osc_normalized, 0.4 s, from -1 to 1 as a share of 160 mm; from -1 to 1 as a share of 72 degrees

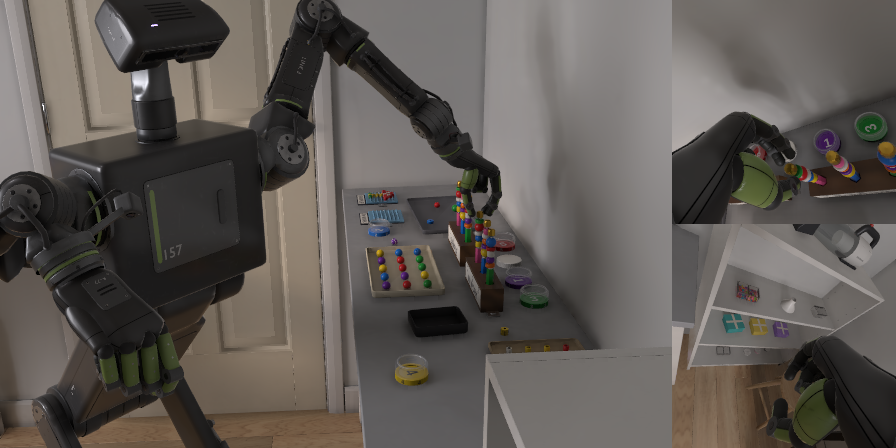R 388 -285 239, 0 1 -100, 99 16 1, 13, tips 17 27 106, 18 67 107, 7 44 74, -10 40 66, -21 39 60. L 209 615 165, 0 0 -100, -44 -90 0, 20, tips 15 -29 124, 24 -64 126, 6 -64 125, -10 -40 66, -22 -39 59. Base. Camera 1013 -620 660, -66 67 -34, 72 69 -4

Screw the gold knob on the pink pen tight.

[0.004, -0.001, -0.002, 0.000, 0.000, 0.000, 0.73, 0.000, 0.000, 0.000, 0.000, 0.000, 0.000, 0.000, 0.000, 0.000, 0.000, 0.000, 0.000, 0.000, 0.000, 0.000, 0.001, 0.009, 0.003, 0.001, -0.001, 0.580, 0.59, 0.000, 0.000, 0.000, 0.000, 0.000, 0.000, 0.000, 0.000, 0.000, 0.000, 0.000, 0.000, 0.000, 0.000, 0.000, 0.000, 0.000, 0.000]
